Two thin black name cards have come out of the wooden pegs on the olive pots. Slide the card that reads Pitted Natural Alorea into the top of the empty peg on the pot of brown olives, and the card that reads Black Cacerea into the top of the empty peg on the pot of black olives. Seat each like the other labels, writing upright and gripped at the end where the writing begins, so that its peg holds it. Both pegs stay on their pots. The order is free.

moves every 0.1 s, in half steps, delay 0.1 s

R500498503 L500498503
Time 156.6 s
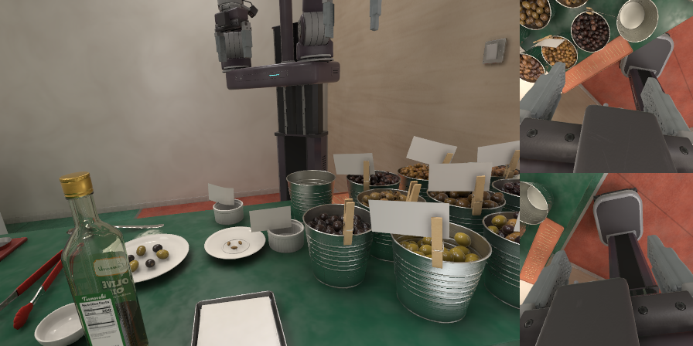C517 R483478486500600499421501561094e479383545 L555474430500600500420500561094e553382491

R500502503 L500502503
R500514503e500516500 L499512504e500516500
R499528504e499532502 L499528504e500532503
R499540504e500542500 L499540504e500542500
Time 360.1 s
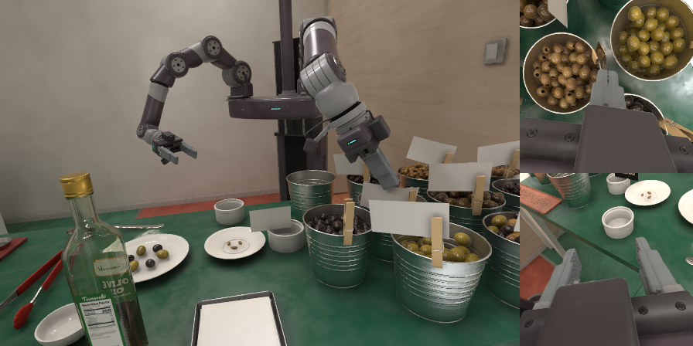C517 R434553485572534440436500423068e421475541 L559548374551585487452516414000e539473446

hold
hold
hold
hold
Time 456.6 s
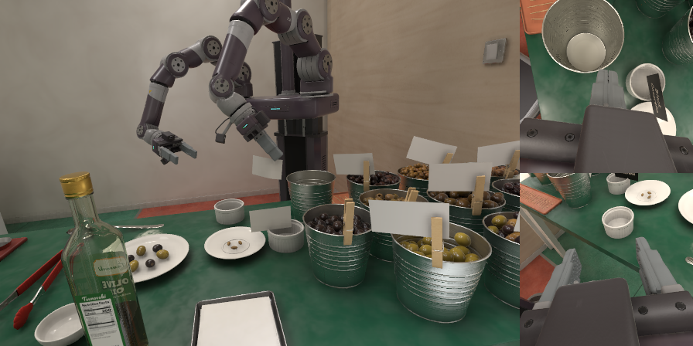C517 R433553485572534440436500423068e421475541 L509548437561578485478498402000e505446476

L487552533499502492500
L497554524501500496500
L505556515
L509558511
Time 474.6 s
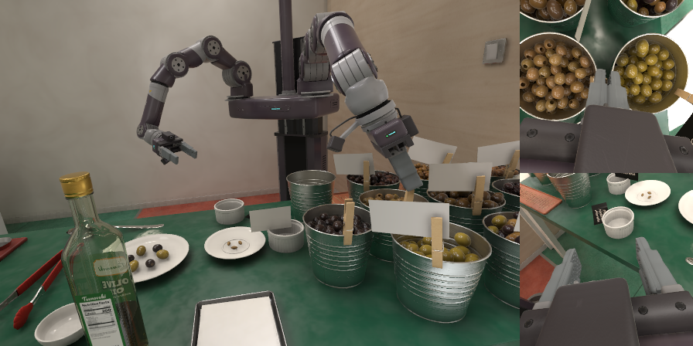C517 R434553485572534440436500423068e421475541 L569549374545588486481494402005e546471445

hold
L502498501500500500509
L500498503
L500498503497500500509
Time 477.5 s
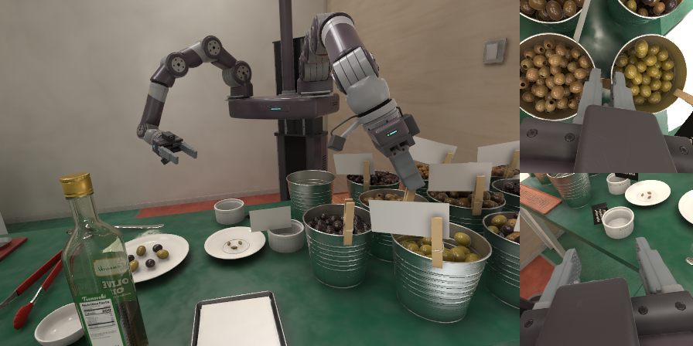C517 R434553485572534440436500423068e421475541 L569548373545588487482494402015e547471445

hold
hold
hold
L499496502
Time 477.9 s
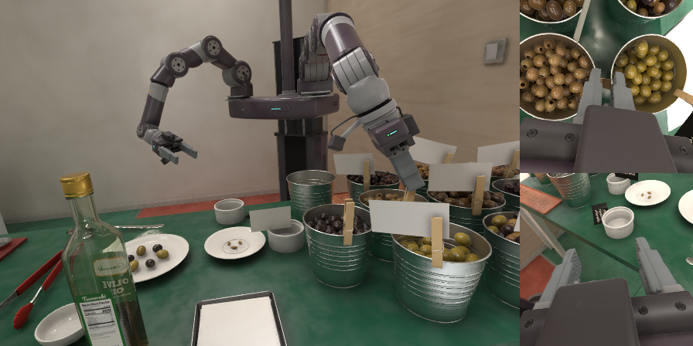C517 R434553485572534440436500423068e421475541 L569548373545588487482494402015e547471445

hold
hold
hold
hold
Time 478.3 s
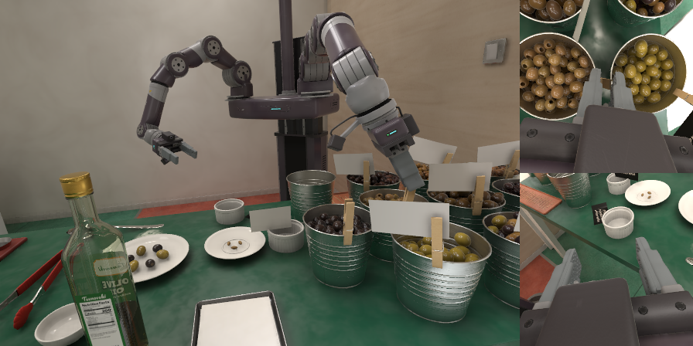C517 R434553485572534440436500423068e421475541 L569548373545588487482494402015e547471445

hold
hold
L500496503
hold
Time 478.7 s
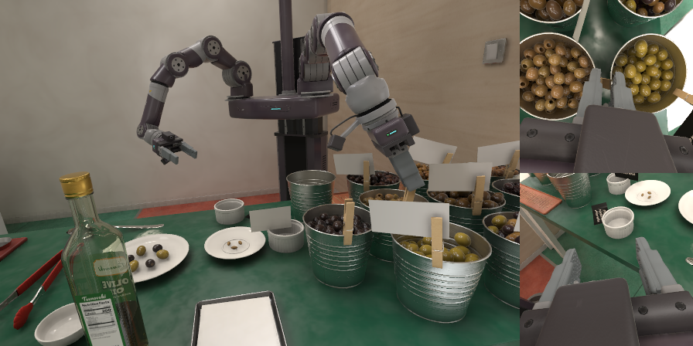C517 R434553485572534440436500423068e421475541 L569548373545588487482494402015e547471445

L500496503
hold
hold
hold
hold
L500496503
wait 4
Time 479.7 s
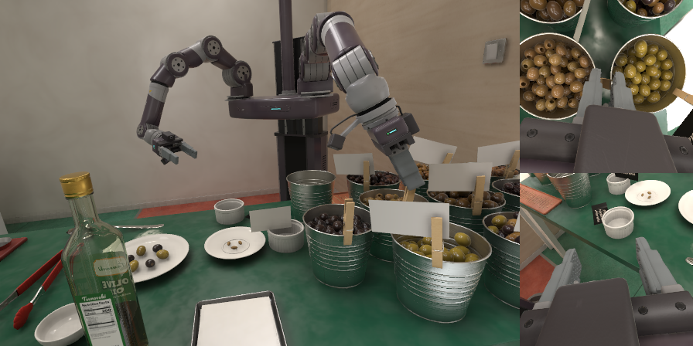C517 R434553485572534440436500423068e421475541 L569548373545588487482494402015e547471445

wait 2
L499496502498500499500
L499496502498500496500
L499496502
L499496502501502496500
L499494502501502496500
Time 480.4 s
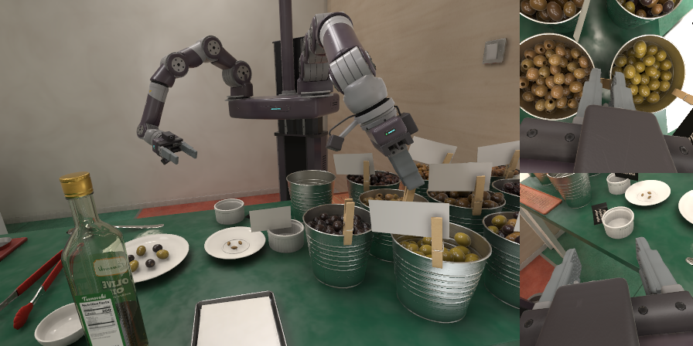C517 R434553485572534440436500423068e421475541 L569548373546588486482494402015e546471445

L497496503
L497496503500500497500
L499498502500500497509
hold
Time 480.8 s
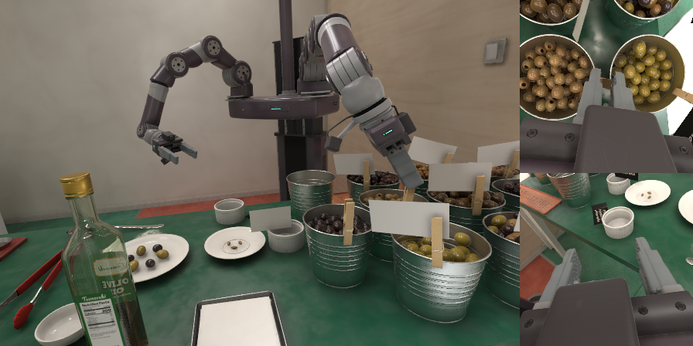C517 R434553485572534440436500423068e421475541 L568547373548587487481496402015e545472445

hold
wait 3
L500496503
hold
L500494503
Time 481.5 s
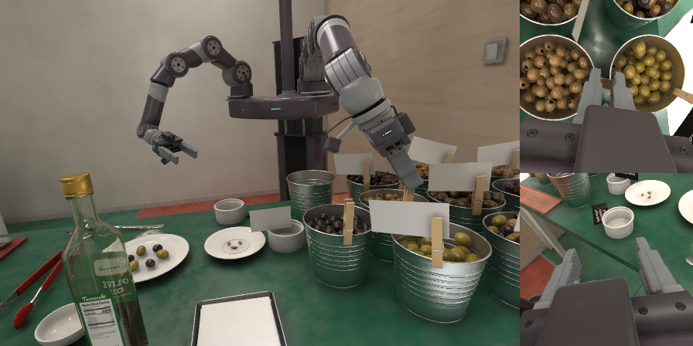C517 R434553485572534440436500423068e421475541 L568547373549586487481496402015e545472445

hold
hold
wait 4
L500496503
hold
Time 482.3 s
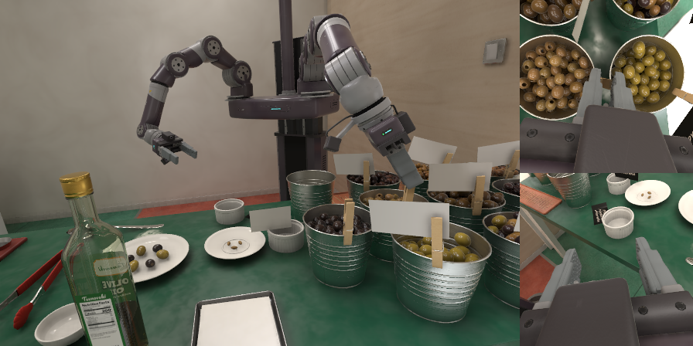C517 R434553485572534440436500423068e421475541 L568547373549586487481496402015e545472445

L502494501
hold
hold
hold
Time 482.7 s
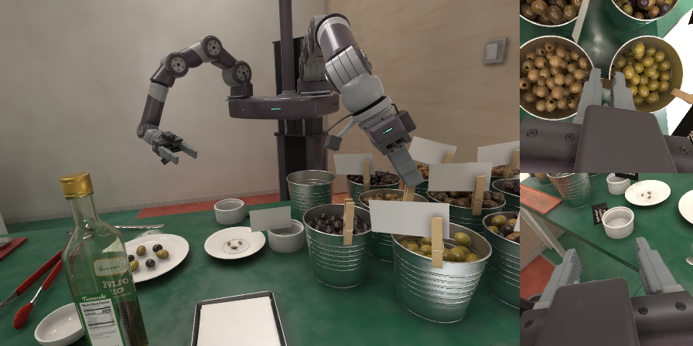C517 R434553485572534440436500423068e421475541 L569546373549586487481496402015e545472445

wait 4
L500500503
hold
L500500503
L500500503
hold
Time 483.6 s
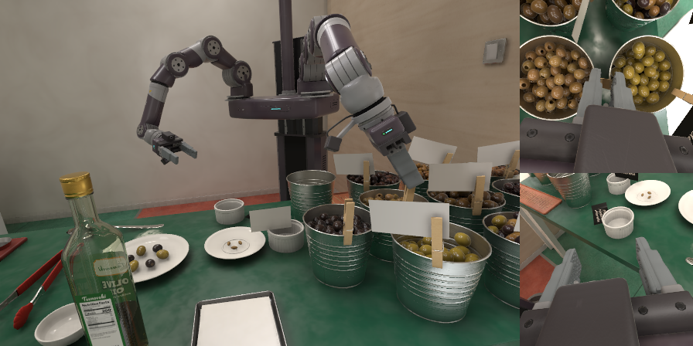C517 R434553485572534440436500423068e421475541 L569547373549586487481496402015e545472445

L500500503
hold
hold
hold
hold
hold
L500498503
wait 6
L500500503
hold
hold
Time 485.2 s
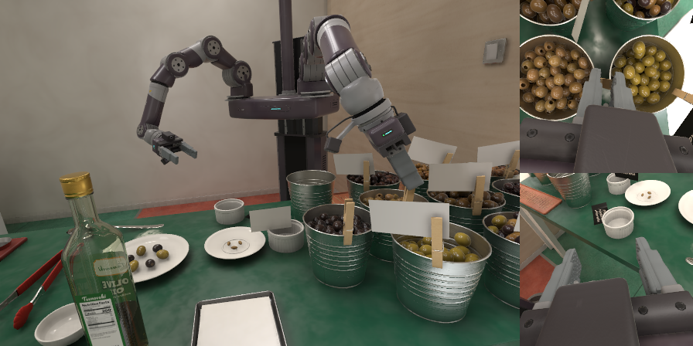C517 R434553485572534440436500423068e421475541 L568547373549586487481496402015e545472445

hold
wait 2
L500498503499500502510
L500498503499500502506
hold
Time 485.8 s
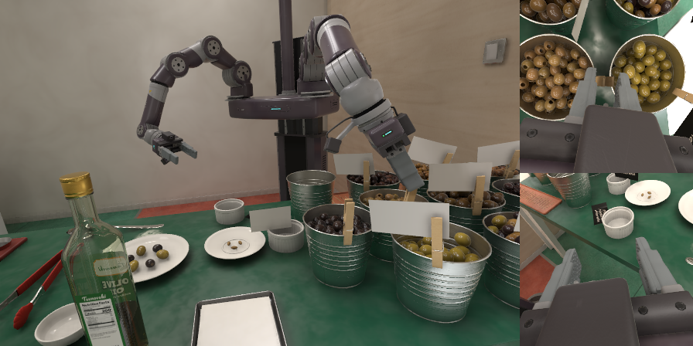C517 R434553485572534440436500423068e421475541 L568547373548586486481495402025e545472445

hold
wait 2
L500492503
L502484501
L501480498
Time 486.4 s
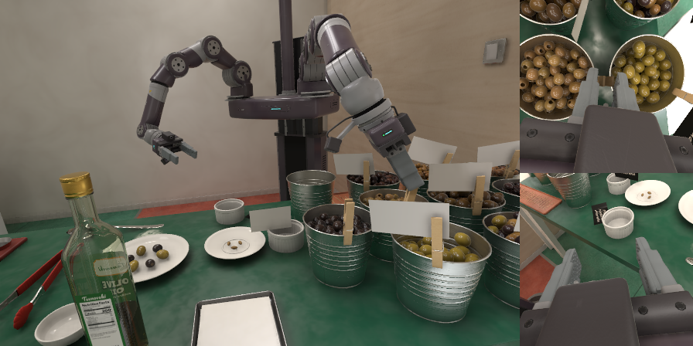C517 R434553485572534440436500423068e421475541 L568547373548586486481495402021e545472445

L503480497
L505486494
L509494492500500500500
L508502497
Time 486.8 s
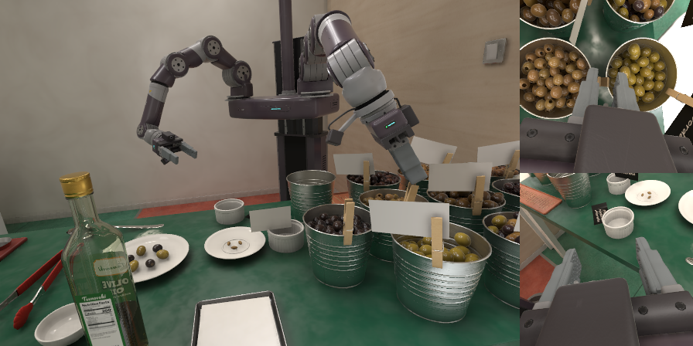C517 R434553485572534440436500423068e421475541 L569544372548586486481495402021e545472445

L504500498
hold
hold
hold
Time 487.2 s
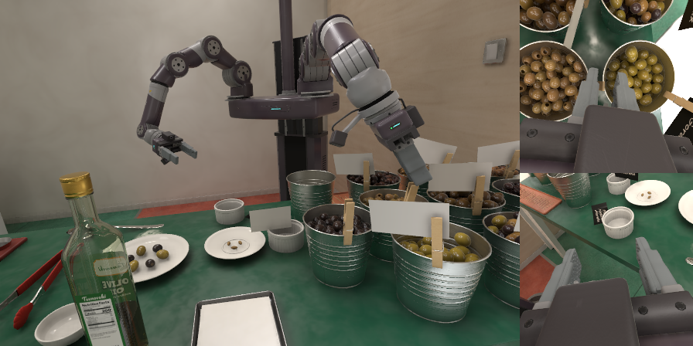C517 R434553485572534440436500423068e421475541 L570544370548586486481495402021e546474445

hold
L502498501
L503500500
L502502501
L500502503
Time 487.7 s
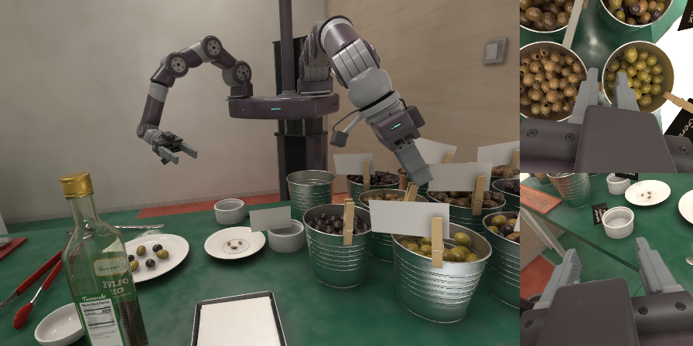C517 R434553485572534440436500423068e421475541 L570544370548586486481495402021e546475444

hold
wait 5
L499500504
L498500506
L498500506
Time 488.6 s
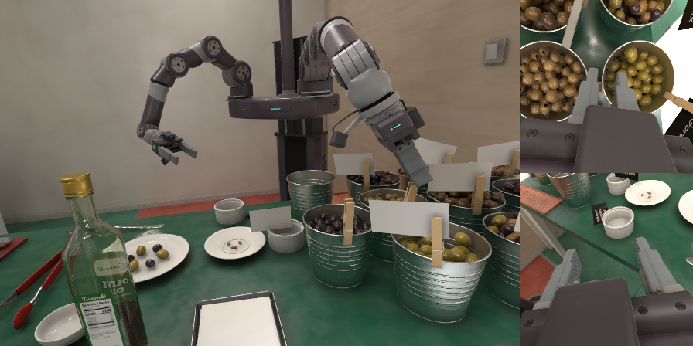C517 R434553485572534440436500423068e421475541 L570545370548586486481495402021e546476444

L498500506
hold
hold
hold
